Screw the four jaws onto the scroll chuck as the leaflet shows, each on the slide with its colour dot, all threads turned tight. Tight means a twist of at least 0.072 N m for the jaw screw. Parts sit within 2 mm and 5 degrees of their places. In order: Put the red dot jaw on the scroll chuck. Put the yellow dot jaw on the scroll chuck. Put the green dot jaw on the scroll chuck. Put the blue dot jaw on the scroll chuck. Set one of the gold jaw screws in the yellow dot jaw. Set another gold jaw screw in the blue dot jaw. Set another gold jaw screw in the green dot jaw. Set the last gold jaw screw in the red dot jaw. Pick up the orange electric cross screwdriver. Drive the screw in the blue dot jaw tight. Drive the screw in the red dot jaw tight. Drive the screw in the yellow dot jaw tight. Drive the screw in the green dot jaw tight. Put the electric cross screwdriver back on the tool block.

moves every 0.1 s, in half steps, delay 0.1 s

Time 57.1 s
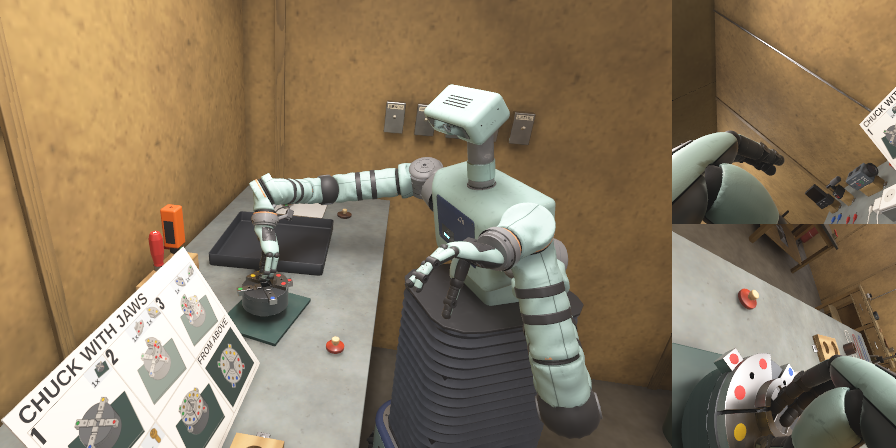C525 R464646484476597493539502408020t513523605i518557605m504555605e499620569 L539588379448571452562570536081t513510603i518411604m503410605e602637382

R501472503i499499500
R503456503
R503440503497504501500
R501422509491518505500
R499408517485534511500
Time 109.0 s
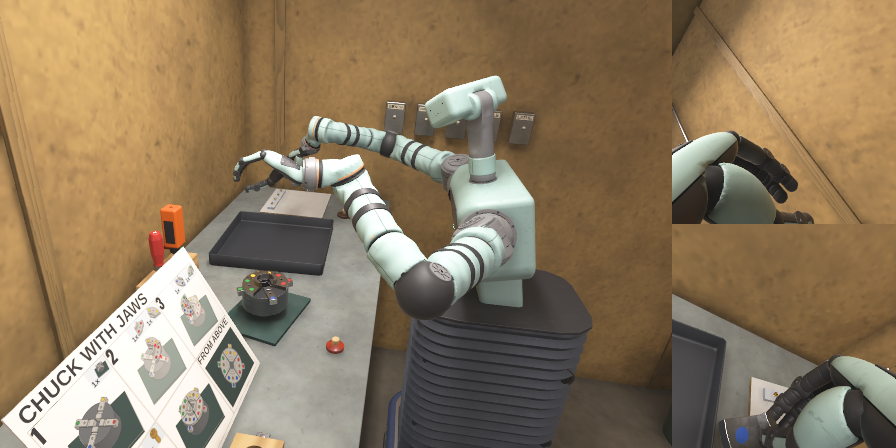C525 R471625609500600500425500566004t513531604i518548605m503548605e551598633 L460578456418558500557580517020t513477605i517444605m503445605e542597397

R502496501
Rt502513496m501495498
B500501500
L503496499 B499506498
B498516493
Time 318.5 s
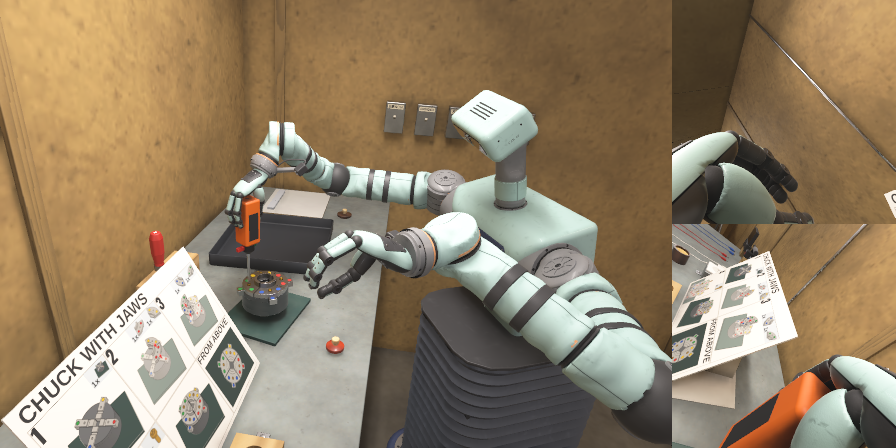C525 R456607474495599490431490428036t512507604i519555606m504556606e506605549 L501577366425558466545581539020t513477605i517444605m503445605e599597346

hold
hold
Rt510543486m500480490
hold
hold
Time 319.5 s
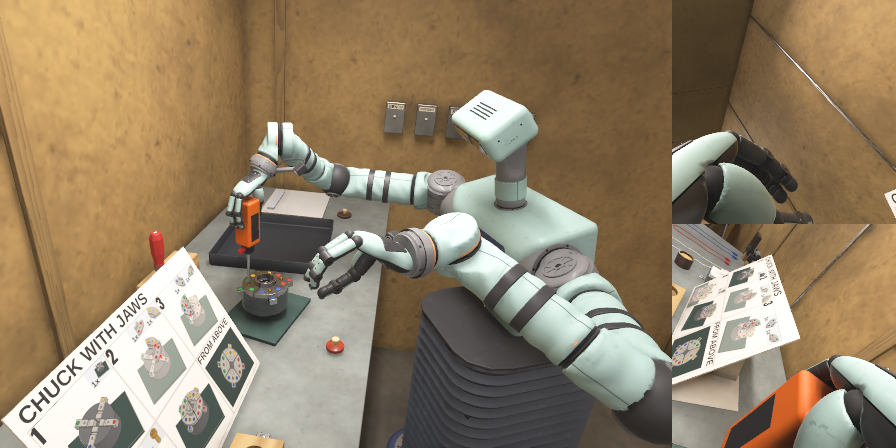C525 R457607473498599489434490426035t507508604i519554605m503558606e505605548 L501577366425558466545581539020t513477605i517444605m503445605e599597346

Rm501479490
hold
Rt518545485m503481491
R502498504500502502500
R503496504500488502500
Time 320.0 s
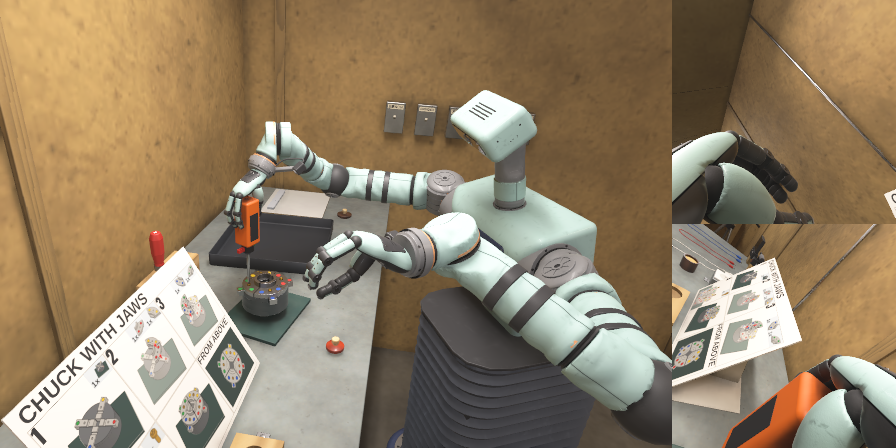C525 R456607473498599488435490425036t509507604i518554605m503557606e506606549 L501577366425558466545581539020t513477605i517444605m503445605e599597346

R504496502500474500500t518544485m501479490
R504496502500468500500
R506494503498470500500
R508494501498474500500t509545485
R508490501498478498500
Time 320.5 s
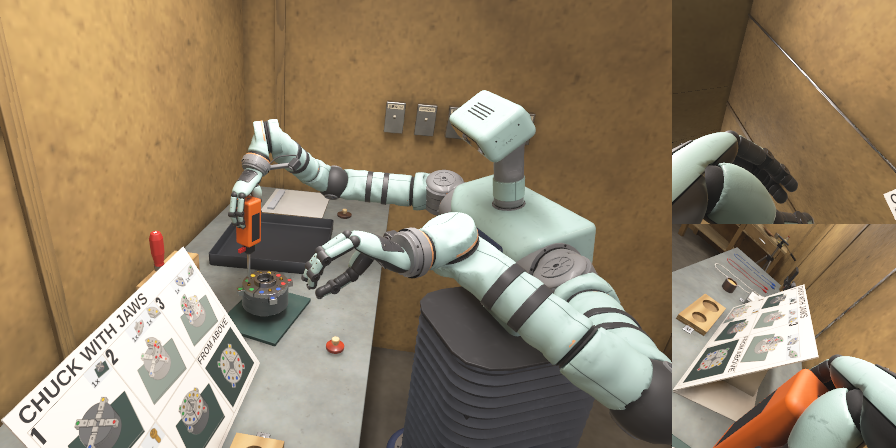C525 R456607474500599488459489409035t521507604i518555605m506554605e505606546 L500577366426558466545581539020t513477605i517444605m503445605e599597346

R508486501500486498500t504544486
R506482501
R504478500498504498500t496543487i499472486m498484491
R502472502498506498500
R502464502t492542487m499485492
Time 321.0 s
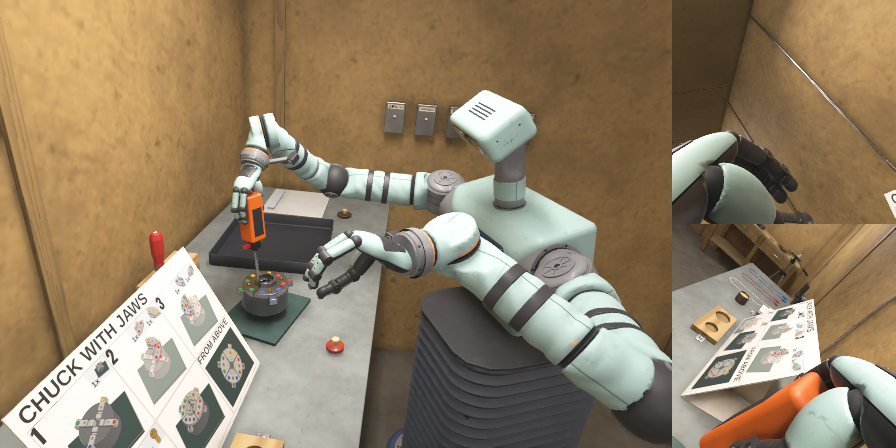C525 R457603473502599488463489408033t527508604i517555605m504552605e505603544 L501577366426558466545581539020t513477605i517444605m503445605e599597346

R501454508502508498500t492542487i500471486m500486493
R497444524504528497500t491542487
R495448542504548497500
R494474552504558496500t492542487
R490496553506562497500
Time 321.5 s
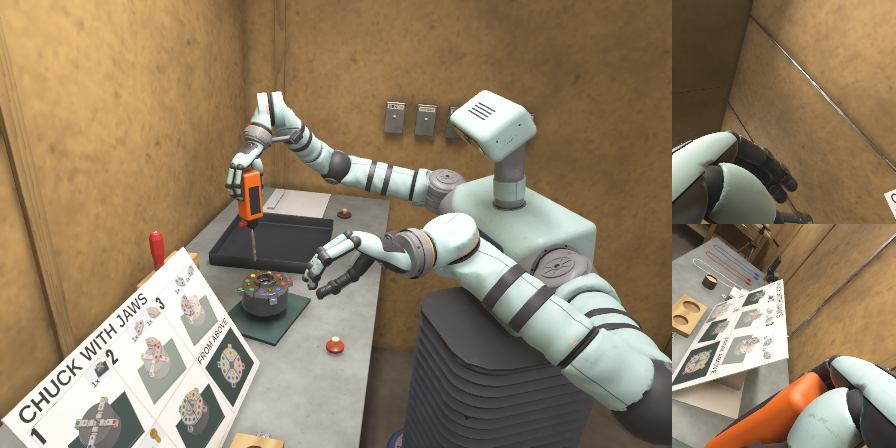C525 R455593481501600491435494424034t522508604i516556606m501553605e506594549 L501577366425558466545581539020t513477605i517444605m503445605e599597346

R490504547506564497500t493543486m503486492
R493506541506564497500
R493504541506564497500t495543487m502484492
R493502541506564497500
R493504543504564498500
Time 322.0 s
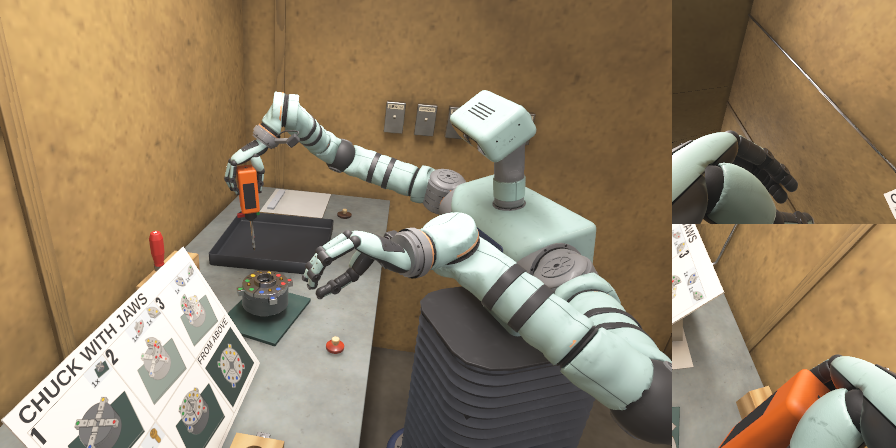C525 R452595494501600497403500476035t513507605i517555606m503555606e509588556 L500577366426558466545581539020t513477605i517444605m503445605e599597346

R492506547506562499500
R489506555506560499500
R489508557504552500500
R492506549504538500500
R496502538504524500500e500506502
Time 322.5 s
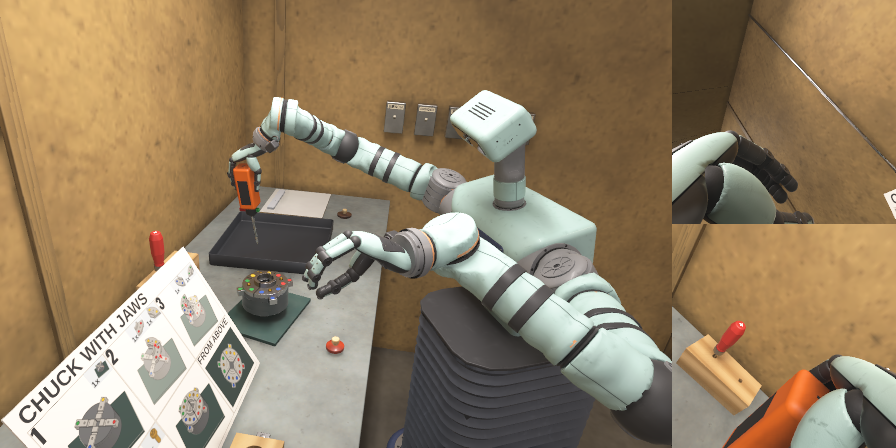C525 R449599508500600500404500527035t512507605i517555606m503555606e512583559 L500577366426558466545581539020t513477605i517444605m503445605e599597346

R500500520e496510498
R502498504500502500500e497506496
Re498502496
hold
B501501503
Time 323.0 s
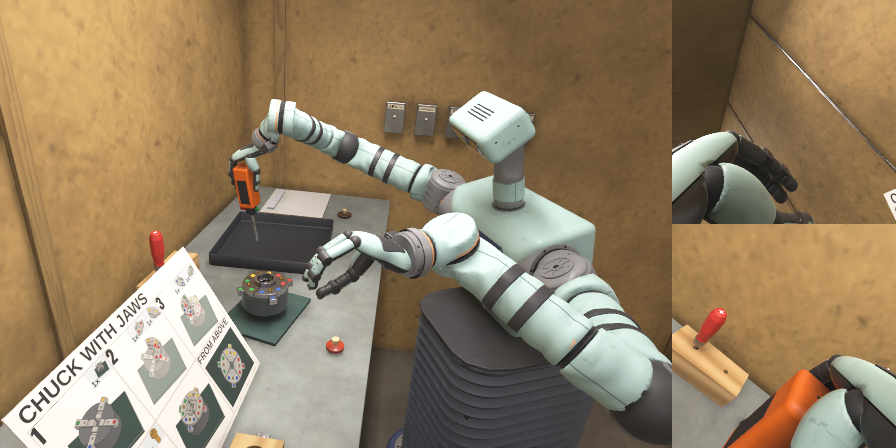C525 R448599510500600501405499532035t512507605i517555606m503555606e511584559 L500577366426558466545581539020t513477605i517444605m503445605e599597346

B507504514
B516509531
B523514546
R496498487 B526517553
B525516551
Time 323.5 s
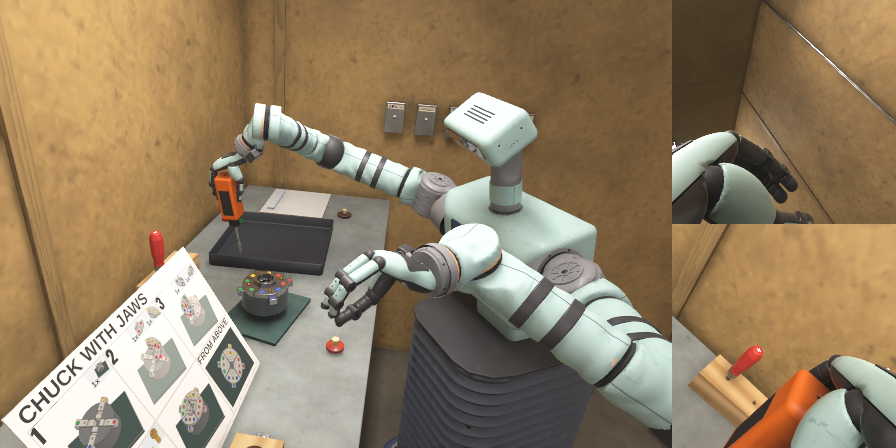C525 R438600479500600501402500519035t512507605i517555606m503555606e495584535 L509578343431558457540580544020t513477605i517444605m503445605e610597336

B520512541
B511507524
R509490518
hold
hold
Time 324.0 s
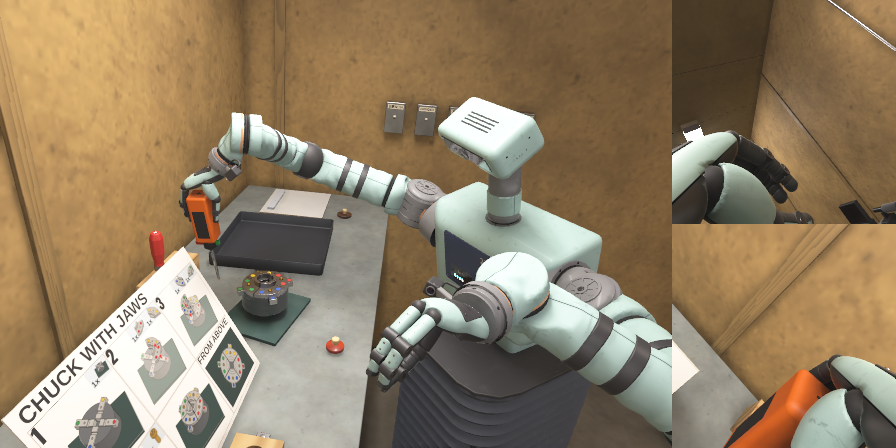C525 R436599461499600501401499511035t512507605i517555606m503555606e488583522 L518577331434557451536581547020t513477605i517444605m503445605e618597331

hold
hold
hold
hold
hold
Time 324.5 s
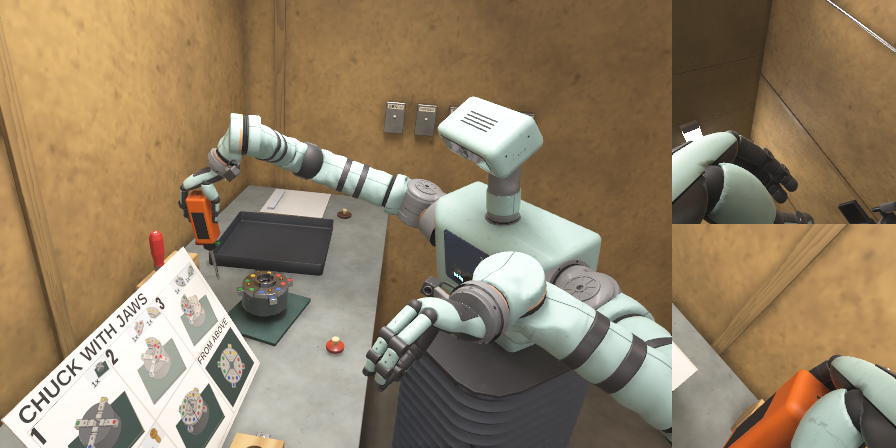C525 R436599460500600501401499511035t512507605i517555606m503555606e487584521 L517577330434558452536580547020t513477605i517444605m503445605e618597331

hold
hold
E491497
E467487
E435475
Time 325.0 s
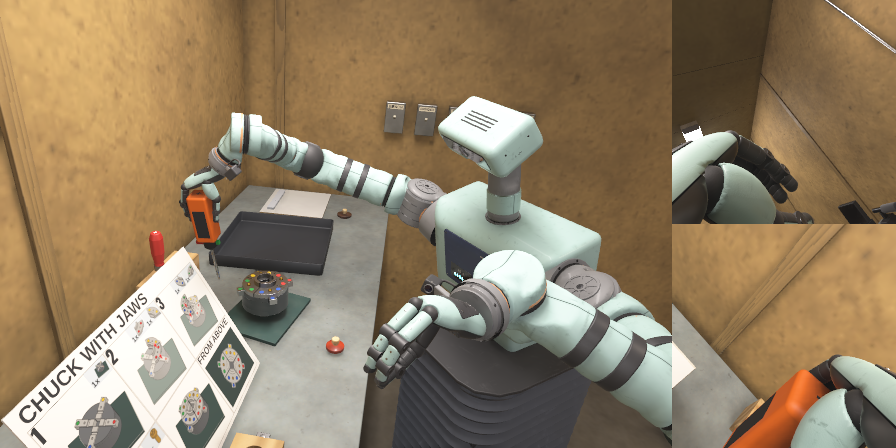C525 R436599460500600501401500511035t512507605i517555606m503555606e487584521 L517577330434558452536580547020t513477605i517444605m503445605e618597331

E405464
E391459
E396461
E420470
hold
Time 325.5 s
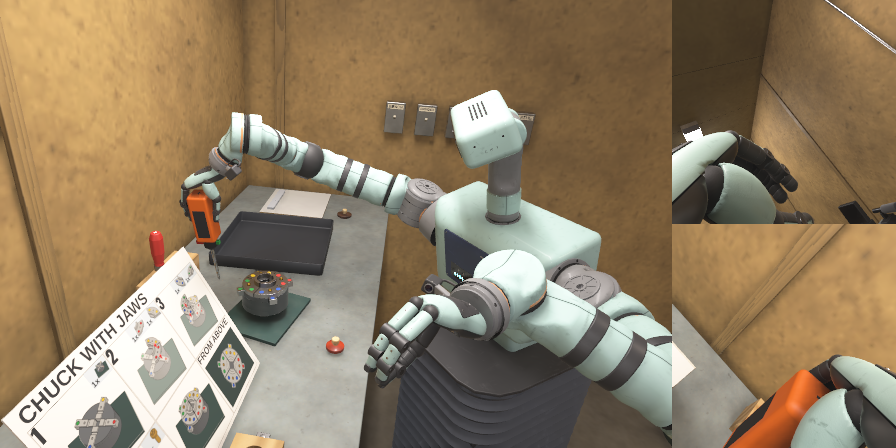C525 R436599460500600501401499511035t512507605i517555606m503555606e487584521 L517577330434558452536581547020t513477605i517444605m503445605e618597331

hold
hold
hold
hold
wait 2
R505492522
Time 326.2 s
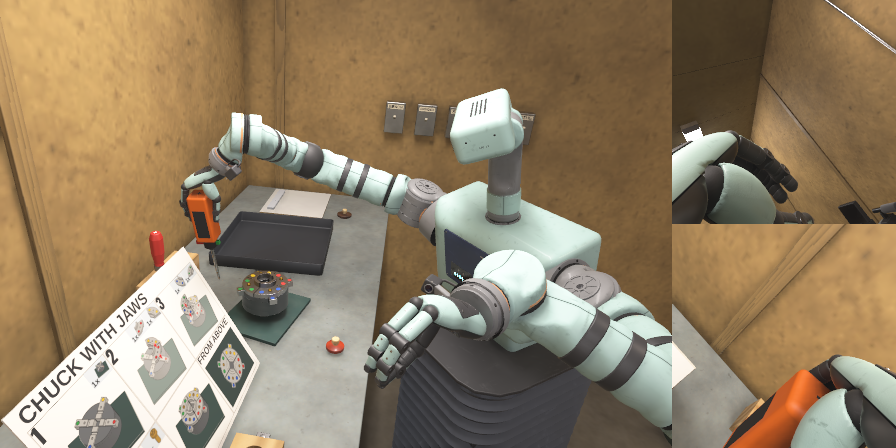C525 R436599460500600501401499511035t512507605i517555606m503555606e487584521 L517577330434558452536581547020t513477605i517444605m503445605e618597331

R506490546
R502490577499500503500
R493488603499500504500
R473488614497502505500
R449488611497502505500
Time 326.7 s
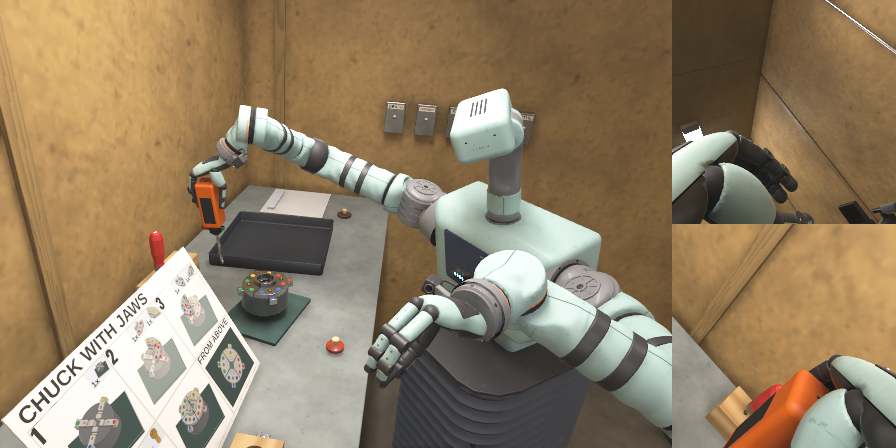C525 R432598482496600499401496512035t512507605i517555606m503555606e492585539 L517577330434558452536581547020t513477605i517444605m503445605e618597331

R425492593498502507500t503543486i499472486
R407494576499502509500
R399498564
R402506554500500506500
R427530540501502508500
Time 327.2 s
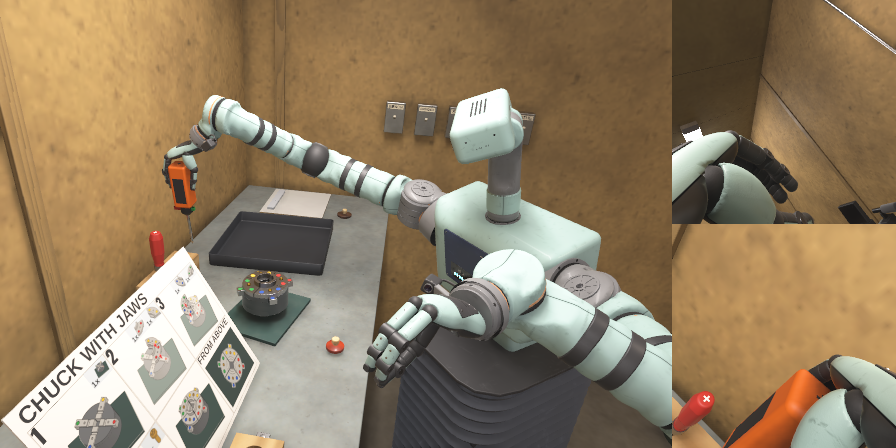C525 R406598503492600498401492512035t512507604i518555606m503556606e490589536 L517577330434558452536580547020t513477605i517444605m503445605e618597331

R456552527500502506500
R483552512
R499542503
R503520497
R503502497
